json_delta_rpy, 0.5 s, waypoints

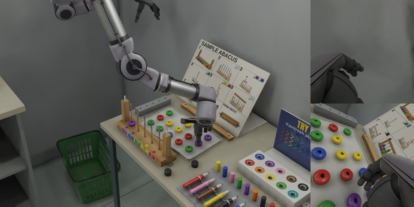R 390 -368 45, 0 0 -100, 42 91 0, 43, tips 15 18 125, 23 76 126, 5 76 125, -11 40 66, -27 38 59. L 425 338 290, 0 0 -100, -100 0 0, 96, tips 15 12 123, 26 -105 124, 5 -106 125, -16 -106 122, -40 -102 103. Base. Camera -230 -1516 1073, 29 78 -55, 93 -35 0

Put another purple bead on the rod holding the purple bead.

{"right": {"position": {"x": 2.1, "y": -0.8, "z": -11.9}, "rotation": {"roll": -0.1, "pitch": 0.0, "yaw": -0.1}, "grip": 0.34, "thumb": {"thumb_x": 0.0, "thumb_y": 5.0, "thumb_z": 0.0}, "index": {"index_x": -1.0, "index_y": -7.0, "index_z": 0.0}, "middle": {"middle_x": 0.0, "middle_y": -7.0, "middle_z": 0.0}, "ring": {"ring_x": -0.2, "ring_y": 0.0, "ring_z": 0.1}, "little": {"little_x": -0.3, "little_y": -0.1, "little_z": -0.3}}, "left": {"position": {"x": 0.3, "y": 0.0, "z": 0.1}}}
